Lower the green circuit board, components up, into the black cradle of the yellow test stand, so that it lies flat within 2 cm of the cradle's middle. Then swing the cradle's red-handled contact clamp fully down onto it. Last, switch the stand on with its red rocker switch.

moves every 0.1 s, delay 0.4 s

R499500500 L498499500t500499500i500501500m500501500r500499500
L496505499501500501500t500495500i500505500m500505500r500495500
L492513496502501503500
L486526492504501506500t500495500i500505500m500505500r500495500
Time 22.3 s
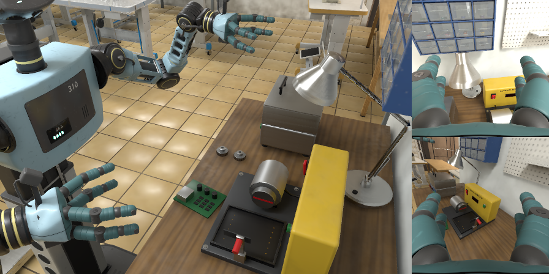C537 R459602340588507547548487413111t519434631i519566631m481566631r481434631e375661336 L532577464588507452452504412112t519566631i519434631m481434631r481566631e454635525

R498499500 L480538487505502509500t500497501i500505502m500505502r500495502
L477549483507502511500t500488502i500518503m500518503r500482503
L476557481508503513500t500495501i500508502m500508502r500492502
L480562479509503514500t500490502i500516502m500516502r500484502
L485564478510503515500t500506498i500492497m500492497r500508497
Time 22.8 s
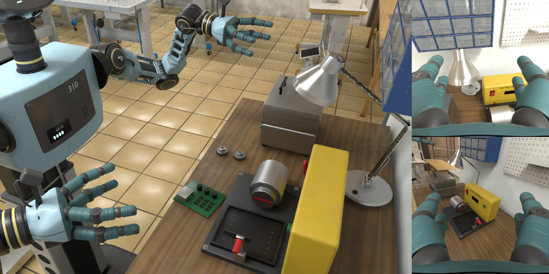C537 R459602340588507547548487413111t519434631i519566631m481566631r481434631e375661336 L529582463587511452451504413105t519560631i519439631m481439631r481561631e452637525

L488565477510503516500
L489566477510504515500e492504501
L488565476509504515500e493505500
L485565476509503514500t500501500e494506498
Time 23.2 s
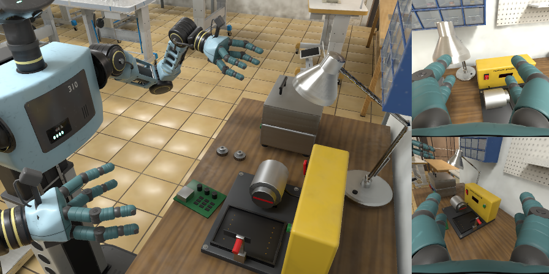C537 R459602340588507547548487413111t519434631i519566631m481566631r481434631e375661336 L522603455582529451448505415083t519552633i519452634m481452634r481548634e446642525

L482564476509503513500
L478564476508503513500i500499500m500499500r500501500
L475562477508503513500
L471561478508503513500
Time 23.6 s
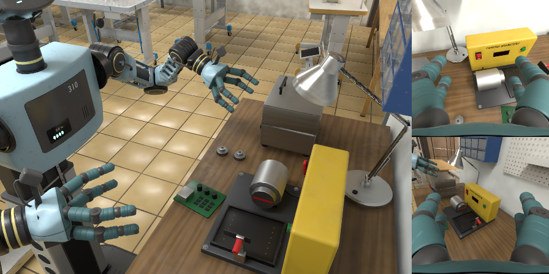C537 R459602340588507547548487413111t519434631i519566631m481566631r481434631e375661336 L520621449576544452445504417101t519559631i519442631m481442631r481558631e444644525

L467559479508503512500e493511493
L464558481507503512500e491513491
L460556482507503512500e489514491
L457554484508503513500e488513491
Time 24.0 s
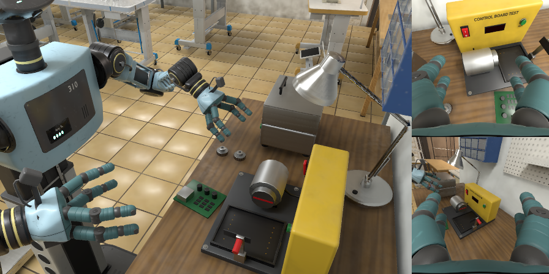C537 R459602340588507547548487413111t519434631i519566631m481566631r481434631e375661336 L513642441567559455442504419102t519559631i519441631m481441631r481559631e442645524

L454551486508503513500e487512491
L453548489508502513500e487511492
L458540492507502511500e488510494
L465531495506502509500
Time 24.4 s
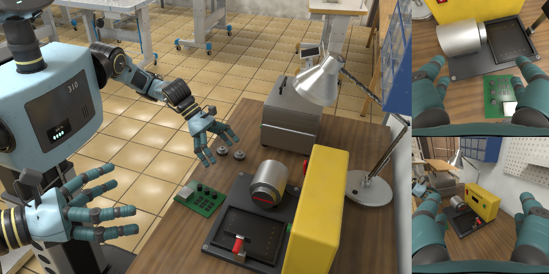C537 R459602340588507547548487413111t519434631i519566631m481566631r481434631e375661336 L502660435558570458439503421102t519559631i519441631m481441631r481559631e438650521

L476519498
L486510499502501504500
hold
hold
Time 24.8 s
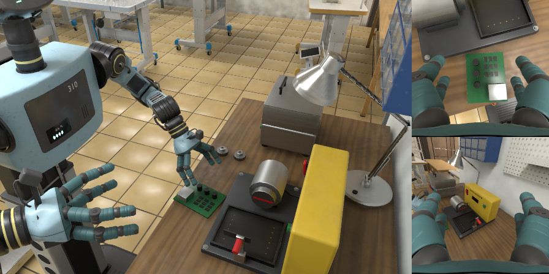C537 R459602340588507547548487413111t519434631i519566631m481566631r481434631e375661336 L489675431547580463437501422102t519559631i519441631m481441631r481559631e434653519

hold
hold
hold
hold
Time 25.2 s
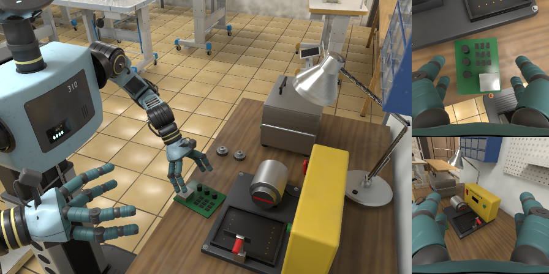C537 R459602340588507547548487413111t519434631i519566631m481566631r481434631e375661336 L484679430543583465436500423102t519559631i519441631m481441631r481559631e434653519

L499499501
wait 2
L499501501
L500508500
L501517499
L502524497e511491507
L503528496e528479512
L503528496e544467515
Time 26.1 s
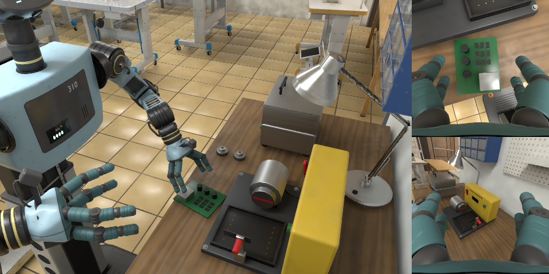C537 R459602340588507547548487413111t519434631i519566631m481566631r481434631e375661336 L484679431543583465436500423102t519559631i519441631m481441631r481559631e433653519

L503526498e551460513
L503519502e540466509
Le524478506
hold
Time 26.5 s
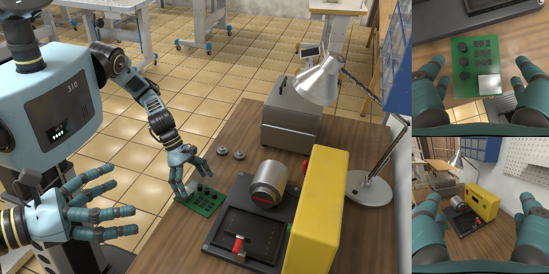C537 R459602340588507547548487413111t519434631i519566631m481566631r481434631e375661336 L485686429543583465436500423102t519559631i519441631m481441631r481559631e440649521

L499501502t500494500i500507500m500507500r500493500
Lt500488500i500513500m500513500r500487500
L499500500t500488500
Lt500488500i500512500m500512500r500488500
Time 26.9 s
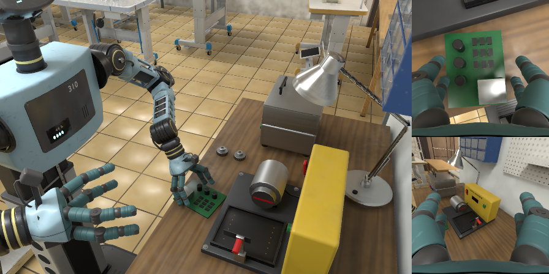C537 R459602340588507547548487413111t519434631i519566631m481566631r481434631e375661336 L486692429543583465436500423102t519559631i519441631m481441631r481559631e449641524

Lt500497501i500506501m500506501r500494501
Lt500490500i500518500m500519500r500481500
Lt500480499i500533496m500536496r500464496
Lt500472495i500542489m500547489r500453489
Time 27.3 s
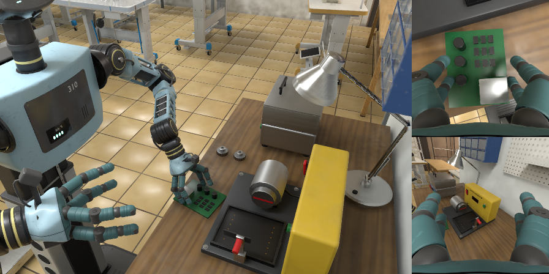C537 R459602340588507547548487413111t519434631i519566631m481566631r481434631e375661336 L486693429543583465436500423080t519548631i519452631m481452631r481549631e450640524

Lt500483497i500533492m500541492r500457492
Lt500514501i500493499m500501499r500490500
Li500490499r500486500
Li500488499r500484500
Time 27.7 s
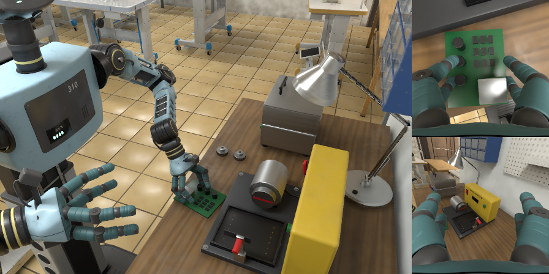C537 R459602340588507547548487413111t519434631i519566631m481566631r481434631e375661336 L486692429543583465436500423046t519527630i519465632m481458632r481549631e450640524

L499498501i500493500r500484500
L499490500i500499500m500506500r500485500
L499479499m500509500r500485500
L501466492500498500500i500502500m500511500
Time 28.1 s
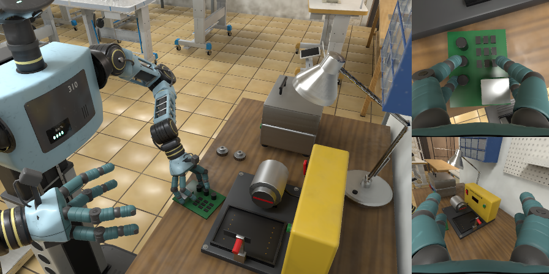C537 R459602339588507547548487413111t519434631i519566631m481566631r481434631e375661336 L486693429543583465436500423064t519539632i519459631m481454631r481547631e450641524

L505458482500495500500m500513500r500486499
L512461467500492500500m500515500r500485499
L521468453500491500500m500517500
L531478445500491499500m500518500r500485499
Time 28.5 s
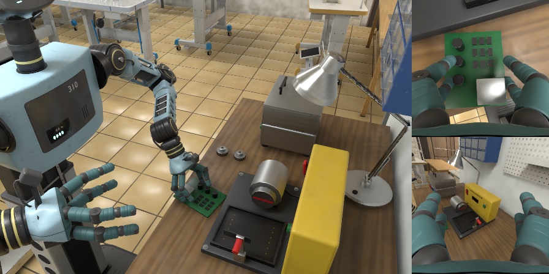C537 R459602340588507547548487413111t519434631i519566631m481566631r481434631e375661336 L486688429543583465437500423067t519541631i519458631m481451630r481544631e451640524

L540487442500492499500m500520500r500484499
L547494444500493499500m500521500e530501435
L551498447499494500500m500522500r500483499e533487442
L554499452499494499500m500524500e533478448
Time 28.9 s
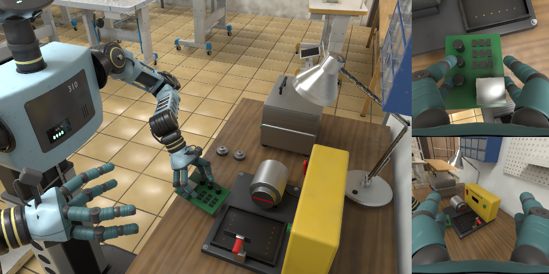C537 R459602340588507547548487413111t519434631i519566631m481566631r481434631e375661336 L491678419545583468443500418066t519541631i519458631m481451630r481544631e458648508

L553500457499495499500m500525499r500482499e531473454
L546500465499495499500m500525499r500481499e523476461
L536500475m500526498r500479499
L522500485m500527498
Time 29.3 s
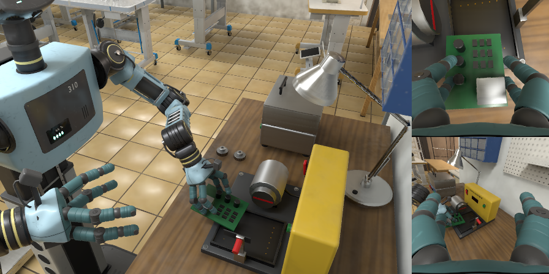C537 R459602339588507547548487413111t519434631i519566631m481566631r481434631e375661336 L508677399548584473450500413066t519541631i519458631m481452631r481544631e468647488

L512499494m500527497r500477498
Lm500528497r500476498
Lm500529497r500475498
Lm500529496r500474497
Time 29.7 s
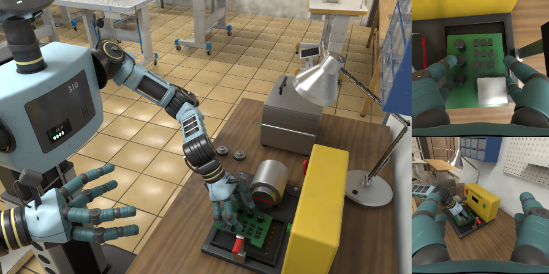C537 R459602339588507547548487413111t519434631i519566631m481566631r481434631e375661336 L520677390549583475454500411066t519541631i519458631m481454631r481546631e474640478

Lm500530496r500473497
Lm500531496r500472497
L499501501m500532495
L499506502500499500500r500471496e502498500
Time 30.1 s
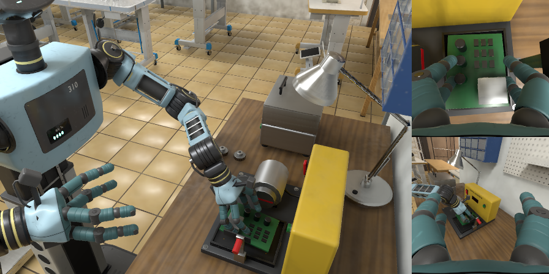C537 R459602339588507547548487413111t519434631i519566631m481566631r481434631e375661336 L522677389549583474454500411066t519541631i519458631m481454631r481546631e474640477

L499512502m500533495r500470496e503496501
L499516502500498500500m500534494r500469496e502497501
L498518502500498500500r500468495
L498519502500498500500m500535494r500467495
L498518502500498500500t500508500i500493500m500529497r500474498
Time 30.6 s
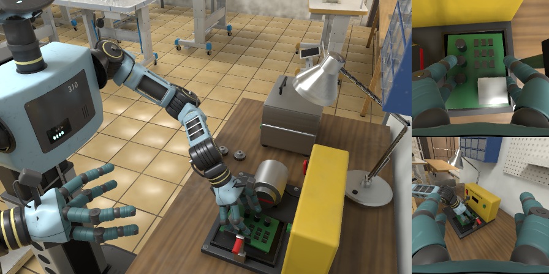C537 R459602339588507547548487413111t519434631i519566631m481566631r481434631e375661336 L522678389550583475454500411066t519541631i519458631m481455631r481546631e474640477

L498513502t500519500i500482500m500517503r500486503
Lm500514504r500488504
Lm500511504r500490504
Lt500504499m500509502r500493503
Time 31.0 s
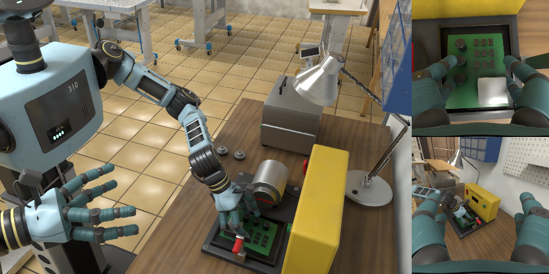C537 R459602339588507547548487413111t519434631i519566631m481566631r481434631e375661336 L522684389550583476456500410068t519542632i519458631m481455631r481546631e474640477

Lm500506502r500495502
Lm500503501r500498501
Li500499500m500500501r500500501
Lm500498500r500502500
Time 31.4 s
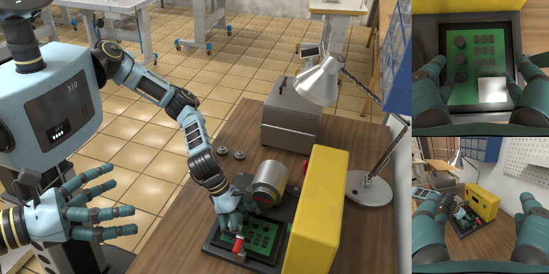C537 R459602339588507547548487413111t519434631i519566631m481566631r481434631e375661336 L521686390551583476457500410102t519560631i519441631m481454634r481548634e474641477

Lm500495499r500504499
Lm500493498r500506498
Lm500491497r500509497
Lm500491497r500508497
Lm500491497r500506498
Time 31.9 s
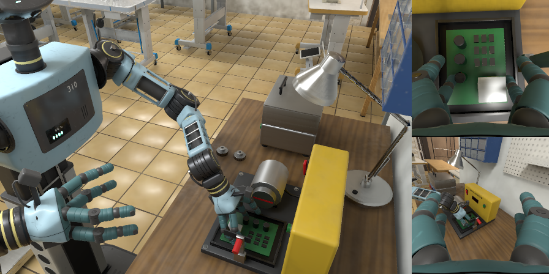C537 R459602339588507547548487413111t519434631i519566631m481566631r481434631e375661336 L521686390551583477457501410104t519560631i519440631m481452635r481550635e474641477

Lm500493498
Lm500496499r500503499
Lm500499500r500503499
L499497501r500504499
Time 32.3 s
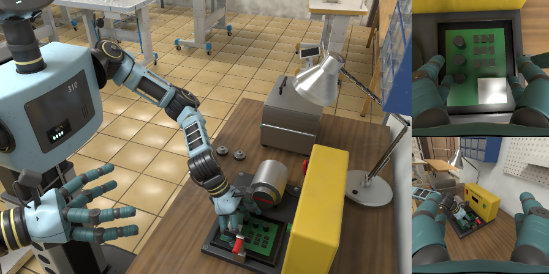C537 R459602339588507547548487413111t519434631i519566631m481566631r481434631e375661336 L521686390550583477457501410104t519560631i519440631m481444632r481557632e474641477

L497488502
L494478503t500494500i500506500m500507500r500497499
L491472503499499499500t500488500i500512500m500512500r500490499
L489469503499499497500r500489500
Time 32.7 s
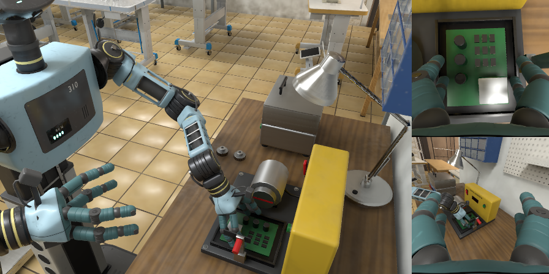C537 R459602339588507547548487413111t519434631i519566631m481566631r481434631e375661336 L521686390550583476457500410104t519560631i519440631m481440631r481558632e474641477

L484461503498499495500t500493501i500511502m500511502r500489502
L478453502497499494500t500498500i500503500m500503500r500496500e510485506
L469448497496499492500t500491500i500512500m500512500r500488500e514477502
L461450490496499491500t500483499i500524498m500524498r500476498e517470493
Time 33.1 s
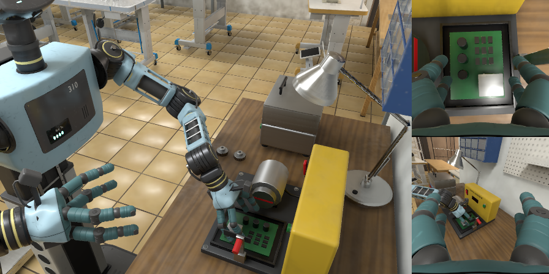C537 R459602339588507547548487413111t519434631i519566631m481566631r481434631e375661336 L519679390551582476458500409085t519550631i519449631m481449631r481552631e475639479

L458464476495498489500t500501499i500498499m500498499r500502499e516468477
L460482463495498489500t500507500e512469461
L475503452495498488500e507470451
L495517448495498488500e502472448
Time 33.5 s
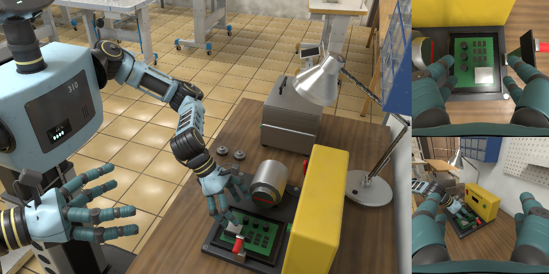C537 R459602340588507547548487413111t519434631i519566631m481566631r481434631e375661336 L510662389559576473459500409056t519538631i519465632m481465631r481535631e478633480

L516522452495499488500r500503500e500470454
L532520461495499489500e498472460
L536513473495499492500e499472472
L533506484496500494500e500475482
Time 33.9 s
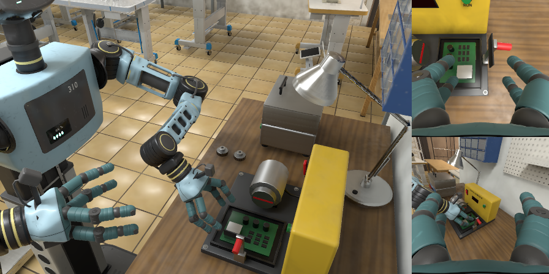C537 R459602339588507547548487413111t519434631i519566631m481566631r481434631e375661336 L503662376568568472461501408078t519547631i519453631m481454631r481547631e481624466

L525498499e503478494
L518492512e507481509
L515486524
L514483531
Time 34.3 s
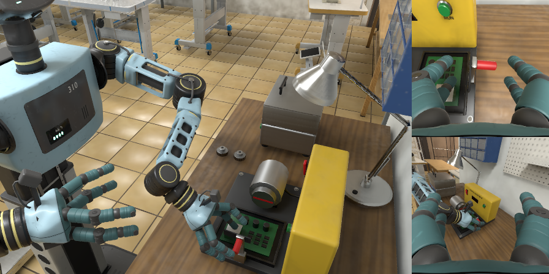C537 R459602339588507547548487413111t519434631i519566631m481566631r481434631e375661336 L514667365575558470462501407079t519548631i519452631m481453631r481548631e481616456

L516483536
L516487539
L517493541
L517500541r500497500
